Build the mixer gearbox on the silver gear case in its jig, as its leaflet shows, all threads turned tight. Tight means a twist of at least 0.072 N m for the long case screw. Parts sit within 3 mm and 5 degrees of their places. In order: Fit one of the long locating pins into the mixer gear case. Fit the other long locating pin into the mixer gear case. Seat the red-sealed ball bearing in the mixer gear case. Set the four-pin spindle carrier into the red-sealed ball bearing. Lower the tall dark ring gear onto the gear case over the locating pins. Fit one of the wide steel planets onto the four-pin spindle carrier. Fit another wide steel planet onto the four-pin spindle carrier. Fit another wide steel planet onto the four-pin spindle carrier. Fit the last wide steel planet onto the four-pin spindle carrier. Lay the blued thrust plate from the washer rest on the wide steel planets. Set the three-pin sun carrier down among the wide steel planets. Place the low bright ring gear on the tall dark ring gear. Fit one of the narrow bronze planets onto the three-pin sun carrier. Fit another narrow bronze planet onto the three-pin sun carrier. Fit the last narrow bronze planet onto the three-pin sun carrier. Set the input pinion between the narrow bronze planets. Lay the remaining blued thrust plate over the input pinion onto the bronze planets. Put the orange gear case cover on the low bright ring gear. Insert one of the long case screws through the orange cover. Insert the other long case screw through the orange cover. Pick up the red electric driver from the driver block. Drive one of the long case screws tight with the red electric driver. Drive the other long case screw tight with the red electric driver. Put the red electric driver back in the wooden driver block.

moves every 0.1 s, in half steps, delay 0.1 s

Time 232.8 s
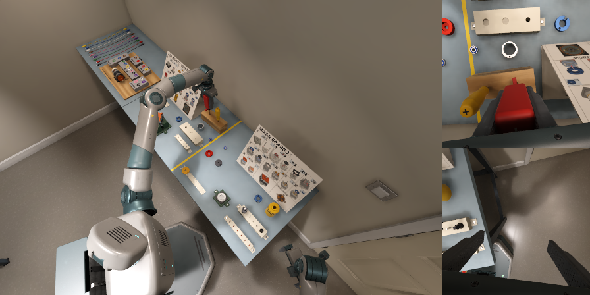C561 R574753243500600500534500406128e548697162 L481755470500600500429500571042e422673408

L498528497
L498514497
hold
hold
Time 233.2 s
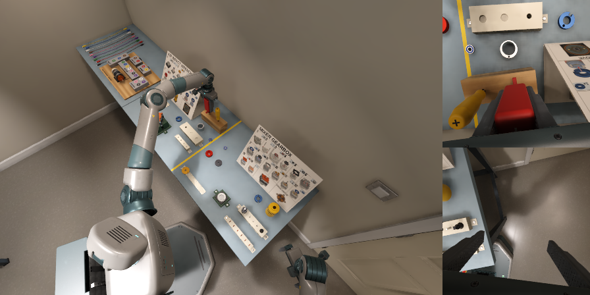C561 R574753243500600500534500406128e548697162 L481760470500600500429500571042e422674409

hold
hold
L499496496500500500514
hold
hold
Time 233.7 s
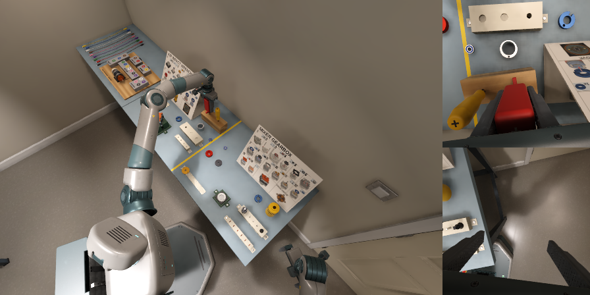C561 R574753243500600500534500406128e548697162 L481760470500600500429500571057e422674409

L498498497
L498484497
L498458497
L498422497
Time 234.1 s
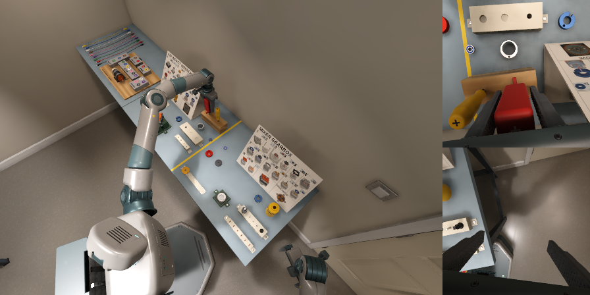C561 R574753243500600500534500406128e548697162 L481758470500600500429500571056e422674409

L498386497
L498364497
L499352496
L499362496
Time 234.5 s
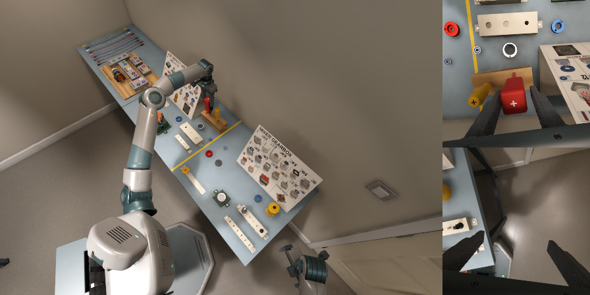C561 R574753243500600500534500406128e548697162 L481739470500600500429500571056e424667406

L499382496
L498416497
L498450497
hold
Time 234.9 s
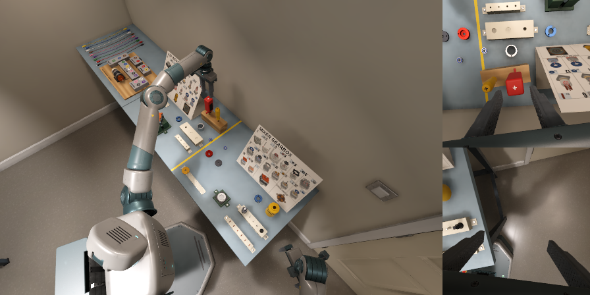C561 R574753243500600500534500406128e548697162 L481723470500600500429500571056e428663403

hold
hold
hold
hold
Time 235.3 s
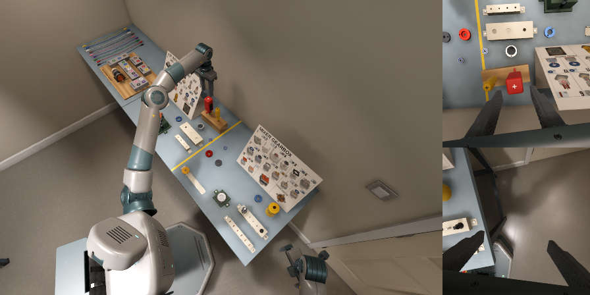C561 R574753243500600500534500406128e548697162 L481722470500600500429500571056e428663403

hold
hold
hold
hold
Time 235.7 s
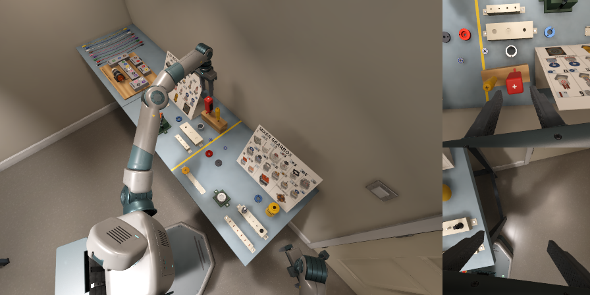C561 R574753243500600500534500406128e548697162 L481722470500600500429500571056e428663403

hold
hold
hold
hold
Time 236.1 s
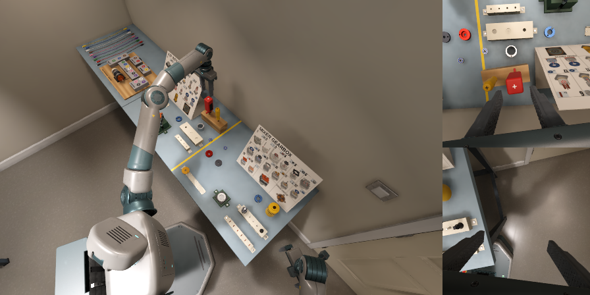C561 R574753243500600500534500406128e548697162 L481722470500600500429500571056e428663403

done
